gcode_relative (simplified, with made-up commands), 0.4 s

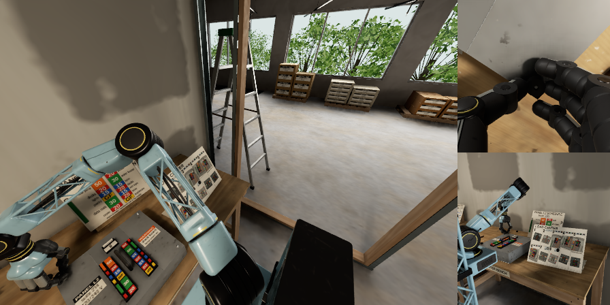R 670 293 114, -1 0 -100, -58 81 0, 18, tips 0 -19 175, 30 10 175, 0 23 179, -30 10 175. Base. Camera -12 128 836, 44 -70 -56, -84 -53 0

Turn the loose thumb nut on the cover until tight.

G91 G1 X-0.7 Y-0.4 Z0.2 A-0.1 B-0.2 C-38.7 S3.7
M100 (thumb) 0.0 -5.1 3.0
M100 (index) 0.0 2.2 0.9
M100 (middle) 0.0 2.5 1.1
M100 (ring) 0.0 2.2 0.8
